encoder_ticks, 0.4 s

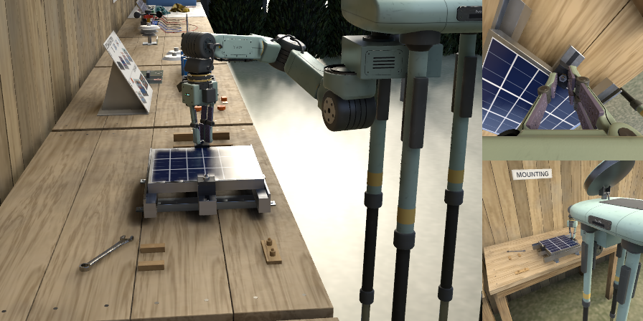R joints 77 103 -72 120 -69 98 98, 605 -95 108, 0 1 -100, -79 -62 0, 19. Torso joints 616. Base. Camera 653 1662 599, -8 -95 -31, -100 9 -1
2923,3226,1230,3411,1265,3165,3168,19,616,0,0,2048

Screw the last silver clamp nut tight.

2919,3221,1233,3411,1263,3173,2551,19,615,0,0,2048
